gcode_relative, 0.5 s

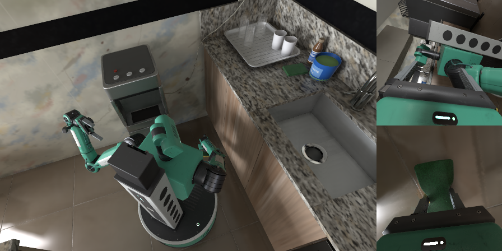R 559 46 23, 8 3 -100, 55 -83 1, 51. L -8 410 885, -11 -99 -2, -7 2 -100, 110. Camera -299 -399 1757, 49 34 -80, 46 -88 -9

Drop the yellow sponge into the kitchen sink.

T1 G91 G1 X-37.6 Y33.8 Z-1.7 A0.0 B0.0 C0.0 S49.9
T2 G91 G1 X0.1 Y0.0 Z0.0
